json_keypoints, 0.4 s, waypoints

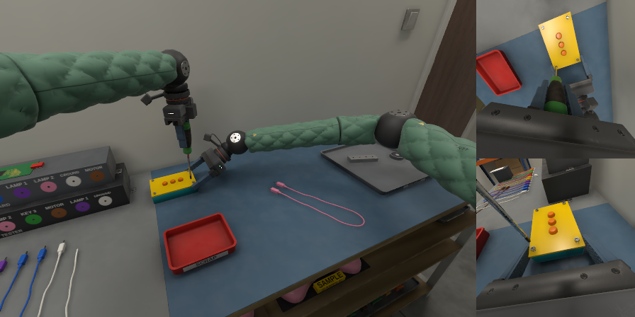R 912 23 32, 13 87 -47, 99 -15 0, 100. L 872 35 198, 0 0 -100, 75 -66 0, 29. Base. Camera 267 210 487, 74 -44 -51, -53 -85 -4
{"right": {"points": [895.8, -81.4, 88.8, 852.9, 32.4, 32.5, 971.2, 14.0, 32.2]}, "left": {"points": [871.6, 35.7, 317.6, 890.4, 19.3, 197.7, 853.2, 51.7, 197.6]}, "base": [0.0, 0.0, 0.000]}

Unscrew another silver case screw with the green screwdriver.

{"right": {"points": [895.9, -81.3, 87.9, 859.0, 31.7, 31.8, 965.3, 15.1, 31.4]}, "left": {"points": [874.7, 65.3, 317.7, 874.1, 50.1, 197.7, 875.3, 80.5, 197.7]}}
